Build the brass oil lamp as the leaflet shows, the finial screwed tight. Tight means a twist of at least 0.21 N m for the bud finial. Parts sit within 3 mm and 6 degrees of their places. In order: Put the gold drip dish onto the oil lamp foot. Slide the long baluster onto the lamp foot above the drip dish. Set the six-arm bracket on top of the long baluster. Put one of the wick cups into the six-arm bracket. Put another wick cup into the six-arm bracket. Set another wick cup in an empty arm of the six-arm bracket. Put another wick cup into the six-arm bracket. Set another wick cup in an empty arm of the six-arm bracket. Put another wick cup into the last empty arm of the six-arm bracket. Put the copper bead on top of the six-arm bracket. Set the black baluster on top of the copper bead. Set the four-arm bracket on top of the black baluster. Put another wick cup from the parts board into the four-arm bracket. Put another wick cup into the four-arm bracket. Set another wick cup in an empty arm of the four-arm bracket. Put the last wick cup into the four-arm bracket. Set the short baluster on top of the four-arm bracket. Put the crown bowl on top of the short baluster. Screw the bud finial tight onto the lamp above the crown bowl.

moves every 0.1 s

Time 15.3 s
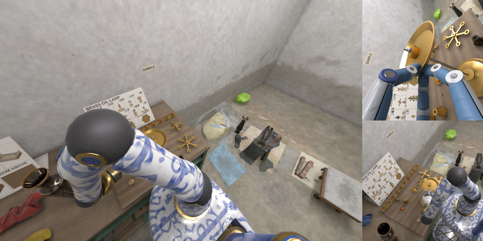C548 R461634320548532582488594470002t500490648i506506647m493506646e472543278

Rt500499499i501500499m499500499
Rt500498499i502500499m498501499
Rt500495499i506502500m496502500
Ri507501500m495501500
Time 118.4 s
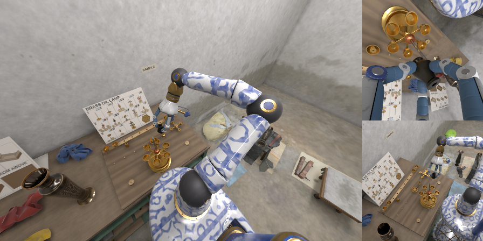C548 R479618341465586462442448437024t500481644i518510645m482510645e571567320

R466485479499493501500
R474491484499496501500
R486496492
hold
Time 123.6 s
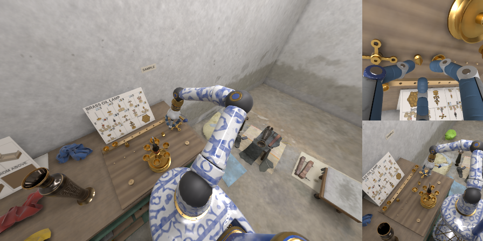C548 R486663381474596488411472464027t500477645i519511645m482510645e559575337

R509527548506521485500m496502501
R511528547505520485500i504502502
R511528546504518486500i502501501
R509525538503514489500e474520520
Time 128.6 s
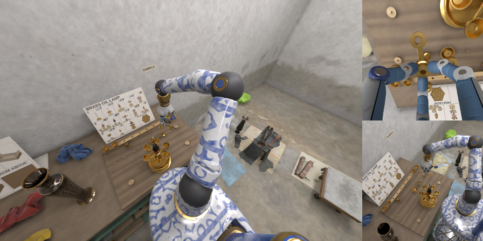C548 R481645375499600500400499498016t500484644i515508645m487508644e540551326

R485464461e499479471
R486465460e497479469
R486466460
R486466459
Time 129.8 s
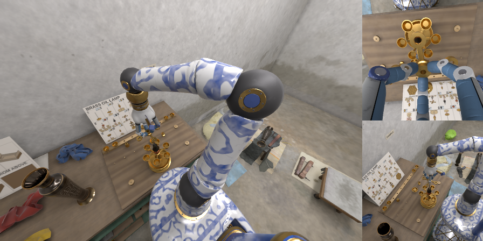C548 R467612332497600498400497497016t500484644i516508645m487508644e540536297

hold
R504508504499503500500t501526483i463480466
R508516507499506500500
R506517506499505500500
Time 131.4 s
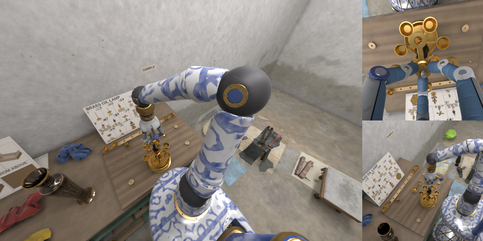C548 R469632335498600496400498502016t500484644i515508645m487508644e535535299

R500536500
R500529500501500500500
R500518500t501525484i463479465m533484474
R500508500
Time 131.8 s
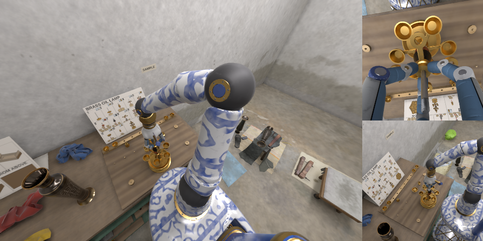C548 R469643334498600497400498502016t500484644i515508645m487508644e530536302

hold
Rt501525484i463480466
hold
Rt501520489i470484477m526488482
Rt500507497i488494494m510495495
Rt500499500i500499500m500500501
Rt500499500i501500500m499500500
Rt500499500i501501500m499501500
Rt500498499i501501499m499501499
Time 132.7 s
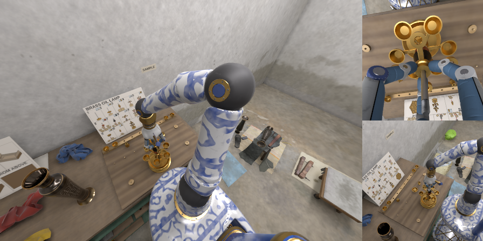C548 R469643335498600497400498502022t500481645i518510646m485509645e529536303

hold
hold
R500498500t500501500
R500490500
R499482503
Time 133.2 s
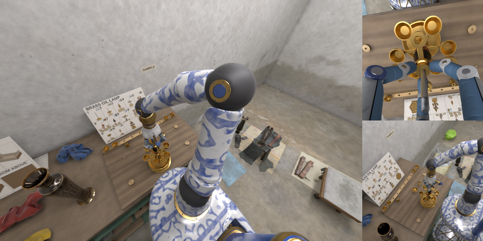C548 R469641335498600497400498502023t500481644i518510645m484510644e530535301

R490485516t500498501i502501501m497501501
R480492530t500494502i504503502m494503502
R471497538t500489502i508505502m490506502
R467500539t500490502i507505501m491505502
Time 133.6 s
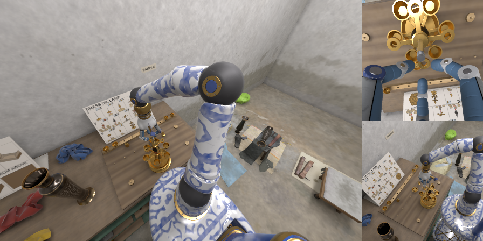C548 R463637343498600497400498502030t500477645i521512646m480511645e526539311

R462504535i505503500e479525546
R458509530
R454515519t500499500
R453519508502499501500
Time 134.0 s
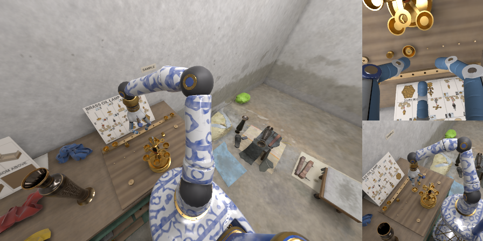C548 R443641357499600496400499502046t500469647i527515646m473515647e514550329

R453523499502498501500
R454527494502498500500
R455529493502498500500
R456530494501497501500
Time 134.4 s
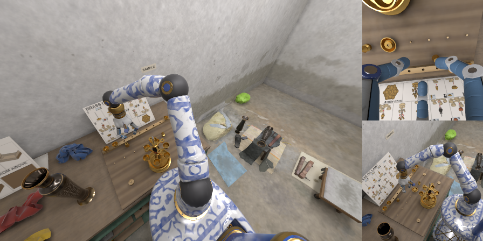C548 R424652356500600497400500499046t500469647i527516646m473515647e497560336

R456530497501497501500e463531511
R456530500502497500500e461535508
R456531504502497500500
R456531507501497501500
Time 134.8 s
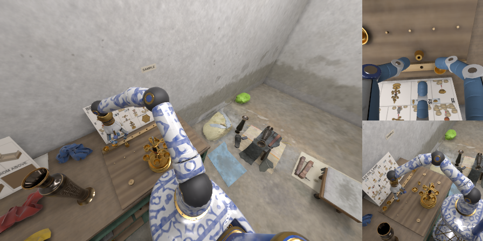C548 R405665356501600498400501494046t500469647i527516646m473515647e480575340

R457530511501498501500
R459528514502498501500
R467524513
R477518511
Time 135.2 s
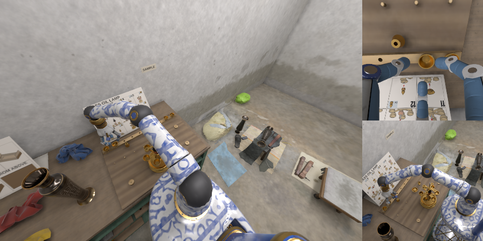C548 R388677361501600499400501491046t500469647i527516646m473515647e463594336

R488510507
hold
hold
hold
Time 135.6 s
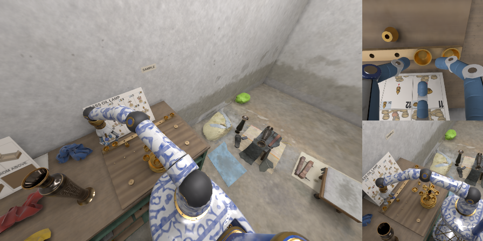C548 R385680363500600500400500491046t500469647i527516646m473515647e459599334

R500510500
R500520500
R500525501
R501524500500499500500
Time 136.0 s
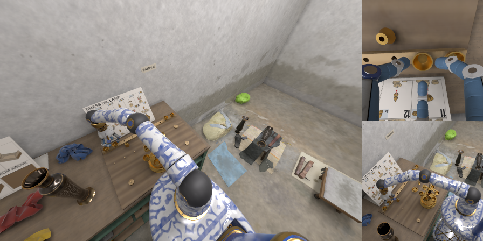C548 R385687363500600500400500491046t500469647i527516646m473515647e459603334

R500519500
R500514500
R500508500
hold
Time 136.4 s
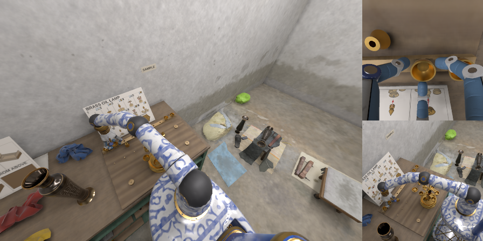C548 R385693363500600500400500490046t500469647i527516646m473515647e458607334

hold
Rt500503500i498499500m503498500
Rt500505500i496498500m505497500
Rt500505500m505497500
Rt500505500i496498500m504498500
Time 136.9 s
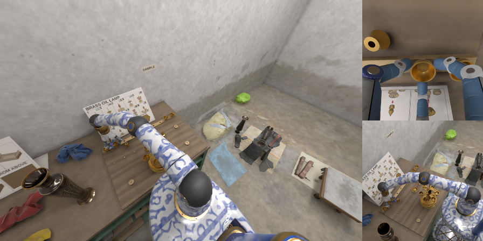C548 R385694363500600500400500490038t500473647i524514646m477513647e458607334

Ri496498500
Rt500503499i496497499m505497498
Rt500507497i491495496m510494495
Rt500510496i488493495m513492494
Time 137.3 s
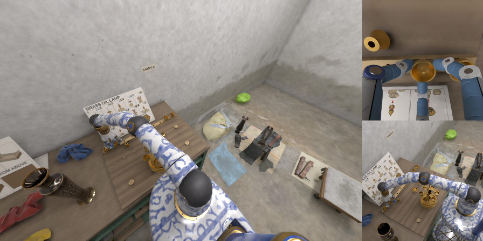C548 R385694363500600500400500490034t500475647i523513646m479512646e458607334

Ri488493495m512493495
Rt500507497i491494496m509495496
Rt500506498i493495497m507496497
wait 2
R500493500
R500487500
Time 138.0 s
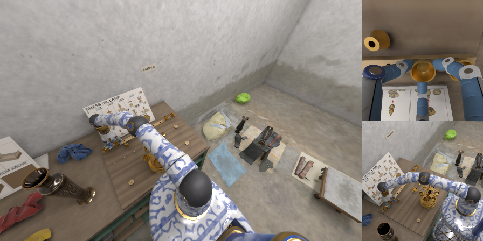C548 R385693363500600500400500490034t500475647i523513646m479512646e458606334

R500481500
R502477499
R513472497e518473510
R525467495
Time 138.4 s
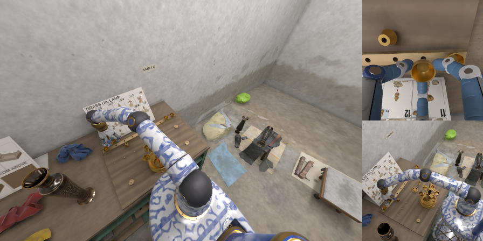C548 R387683362500600500400500490034t500475647i523513646m479512646e462598336

R533462495t500508497i490494496m509495497
R535459495t500509496i489493495m510495496
R534456497m511494495
R533455499
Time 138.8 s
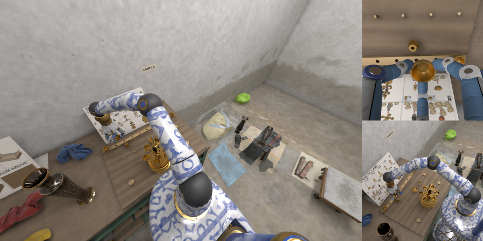C548 R401666360499600501400499490033t500475646i522513646m480512646e477578339

R533455499i489493495e534466497
R535457498e535468495
R539462495499501499500e537467491
R543467491499503499500e539466487
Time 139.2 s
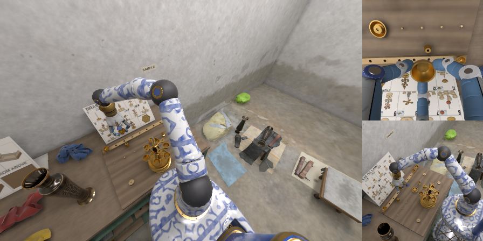C548 R417648359499600500400499491033t500475646i522513646m480512646e493563336

R547473488499508499500e539467481
R549478485499513499500e539467475
R549482482499516499500
R550484481499517499500
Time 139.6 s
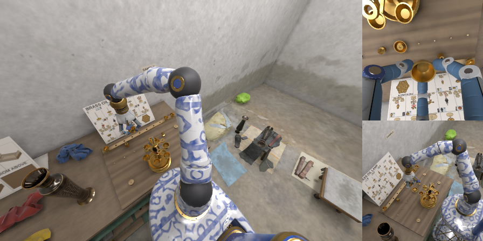C548 R437638353499600501400499508033t500475646i522513646m480512646e510547325

R550486481499517499500
R549489481499516499500
R540493483499512499500e516481459
R530497487499508499500
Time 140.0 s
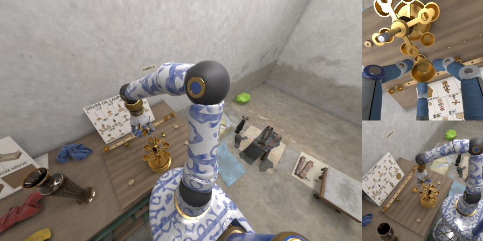C548 R457633346500600501405499530033t500475646i522513646m480512646e520536305

R517499494498504500500
R506500498499502500500
hold
R500499500499500499500
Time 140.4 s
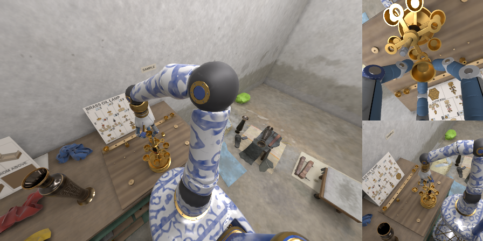C548 R462633344500600500406500534033t500475646i522513646m480512646e521534300

R500499500
hold
R500501500
R500506500500500501500
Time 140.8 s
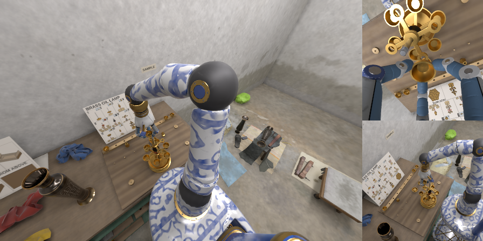C548 R462633344500600499406500534033t500475646i522513646m480512646e521534301

R500513501499500501500
R500514501
R500512501
R500510500i489492495m510494496
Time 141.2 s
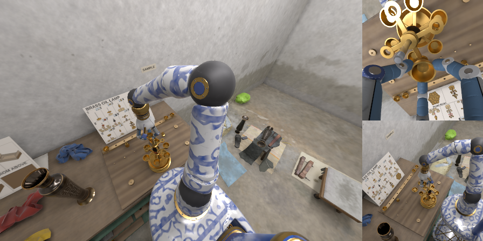C548 R461639344499600498406500534033t500475646i522513646m480512646e521536306

R501509500
R500505500
hold
hold
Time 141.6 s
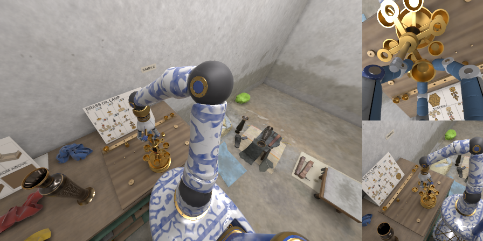C548 R462641344499600498406500534033t500475646i523513646m480512646e521537307

hold
Rt500505498i494496497m505497498
Rt500499500i499500500m501500500
Ri501500500m499500500
Rt500499500i501501500m499501500
Rt500498500i502501500m498501500
Rt500497500i502501500m498501500
Rt500497500i503502500m497502500
Rt500497500m496503500
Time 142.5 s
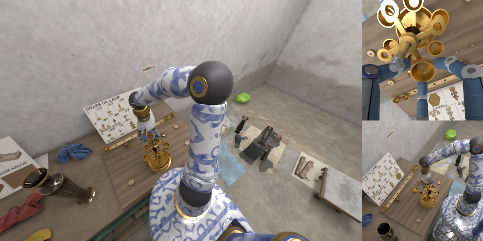C548 R462641344499600498406500534043t500470646i527515646m476514646e521537307

hold
hold
R500495500m498501500
R500485500
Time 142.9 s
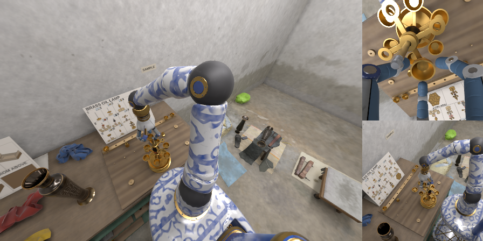C548 R462640344499600499406500533047t500469646i528516646m473516647e521536306

R501480510
R503483528
R505489545500501500500
R505493552500503500500
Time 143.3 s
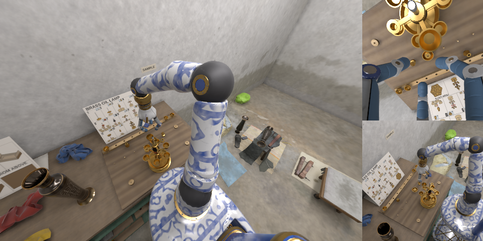C548 R463633358499600498406500535047t500469646i528516646m472516647e523538310

R506500553500506500500
R508511552501510500500e502523537
R509523549502513500500
R509533544502514500500
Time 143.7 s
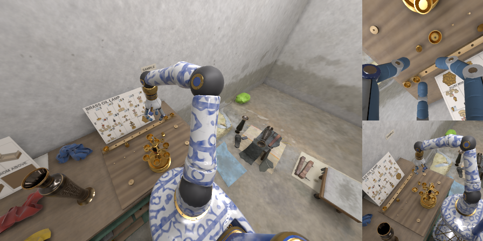C548 R466638377499600498411500547048t500469646i528516646m472516647e523548326

R507539539501514499500
R506541538501514499500
R506540540502514500500
R505538541502512500500
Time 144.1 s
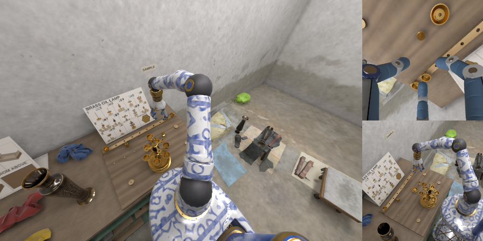C548 R469657397500600498425501566048t500469646i528516646m472516647e520561340

R504537543502508500500
R503535544502505500500e491543527
R503533546
R503531547
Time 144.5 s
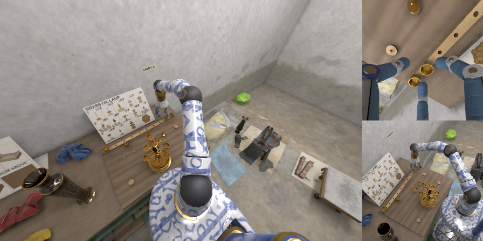C548 R471671416500600498429501570048t500469646i528516646m472516647e515580352

R502528542
R501523534
R501515522
R500507510
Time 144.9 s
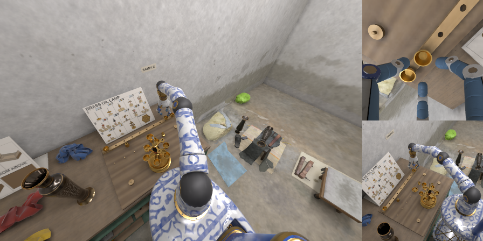C548 R471680428500600499429501570048t500469646i528516646m472516647e507599357

hold
hold
hold
R500510500
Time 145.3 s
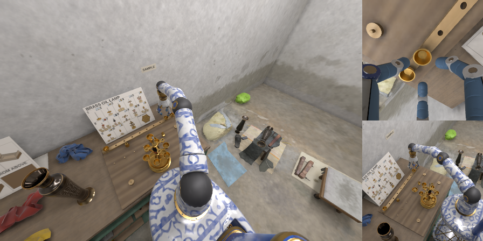C548 R471680429500600500429500570048t500469646i528516646m472516647e506600357

R500520500
R499524500
R500523500
R500520500
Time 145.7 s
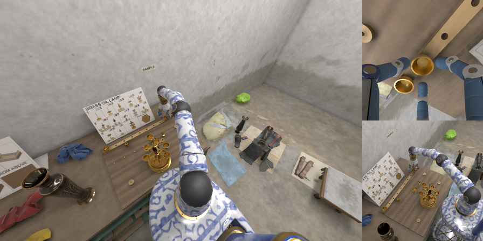C548 R471689429500600500429500570048t500469646i528516646m472516647e506605358

R500515499
R500508500
R500503500
hold
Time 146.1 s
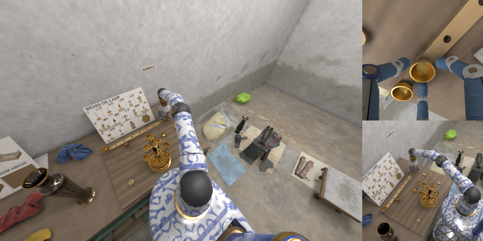C548 R471694428500600500429500570048t500469646i528516646m472516647e505608358

Rt500502500i498499500m502499500
Rt500504500i496498500m504497500
Rt500504500
Rt500504500i496498500m504498500
Rt500504500i496498500m504498500
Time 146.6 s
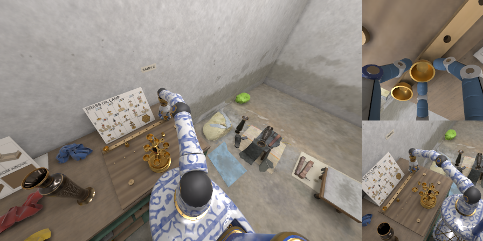C548 R471694429500600500429500570040t500472646i524514646m475514647e505607358

Rt500501499i498499499m503499499
Rt500504498i494496497m507496497
Rt500508497i489494495m511493495
Rt500509497i489494495m511493495
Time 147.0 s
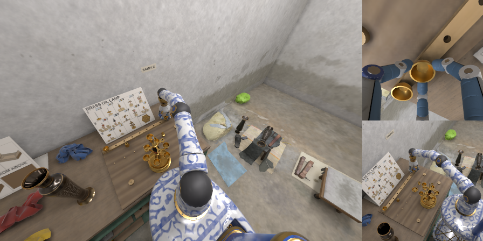C548 R471694428500600500429500570034t500474646i521512645m478512646e505607358

hold
Ri490494496
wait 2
R500493500
R500486500
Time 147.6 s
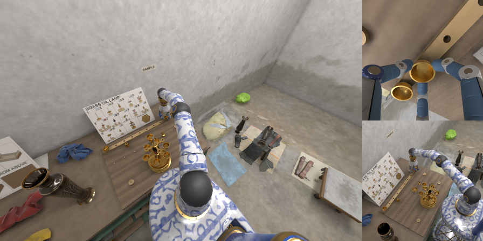C548 R471693428500600500429500570034t500475646i521512645m478512646e505607358

R500481500
R499478497
R498476485
R497475470e522454492
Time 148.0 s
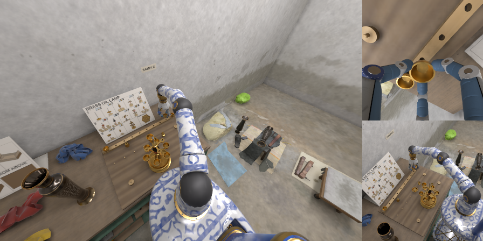C548 R471684426500600500429500570034t500475646i521512645m478512646e508597357

R499473460
R501472456
R504471455
R507470455
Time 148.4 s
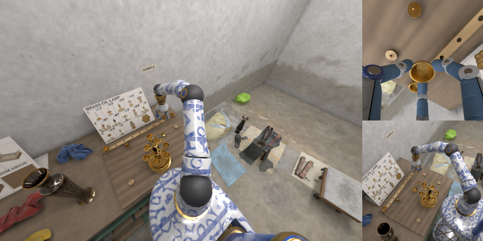C548 R471674410500600501429499570034t500475646i521512645m478512646e517575349

R509470456
R511470457e517463472
R513470457
R515470458
